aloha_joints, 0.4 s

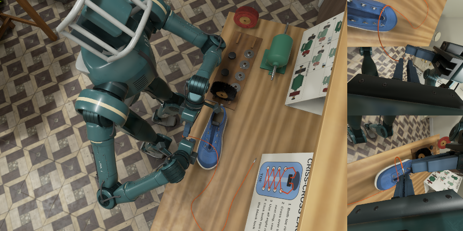R joints 21 53 -7 124 -82 91 -129, 365 -194 214, 6 67 -74, 6 74 67, 2. L joints 62 1 -60 106 -111 85 88, 336 -166 238, -4 -61 -79, -4 -79 61, 11. Torso joints 407. Base. Camera 471 -415 1252, -19 28 -94, 94 32 -10
[1.081, 0.017, -1.048, 1.851, -1.941, 1.492, 1.532, 0.10, 0.370, 0.916, -0.120, 2.170, -1.435, 1.594, -2.250, 0.02, 0.407, 0.000, 0.000, 0.000]

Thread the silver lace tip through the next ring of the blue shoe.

[1.049, -0.002, -1.094, 1.809, -1.975, 1.445, 1.493, 0.10, 0.371, 0.917, -0.120, 2.170, -1.435, 1.594, -2.249, 0.00, 0.407, 0.000, 0.000, 0.000]
